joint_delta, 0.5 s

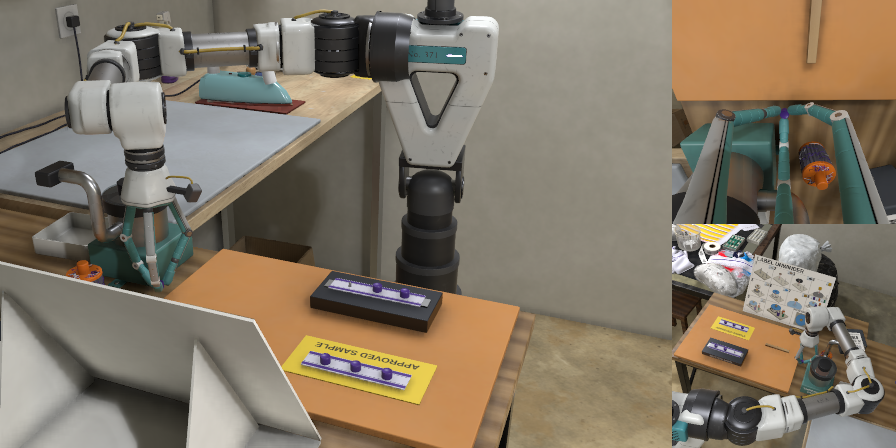R joints 95 71 -91 93 -91 89 -118, 518 -392 29, 0 0 -100, 78 -63 0, 11, tips 0 -12 199, 11 6 199, -10 6 199. Torso joints 302. Camera 1480 133 628, -88 -21 -42, -23 97 0

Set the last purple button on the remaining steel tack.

R595446514544554592694489t500504498i495497498m505497498
